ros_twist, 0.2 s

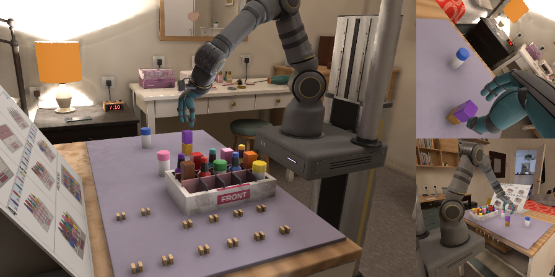R 445 -44 114, 0 0 -100, 10 -99 0, 40, tips 13 13 105, 18 66 105, 4 66 105. Base. Camera 767 843 377, -38 -87 -32, -92 40 2

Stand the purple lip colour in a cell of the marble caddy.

twist: {linear: {x: -0.001, y: -0.003, z: -0.008}, angular: {x: 0.00, y: 0.00, z: 0.00}}
gripper: {position: 0.040}
thumb: {thumb_x: 0.000, thumb_y: 0.000, thumb_z: 0.000}
index: {index_x: 0.000, index_y: 0.000, index_z: 0.000}
middle: {middle_x: 0.000, middle_y: 0.000, middle_z: 0.000}
cmd_vel: {linear: {x: 0.000, y: 0.000}, angular: {z: 0.00}}
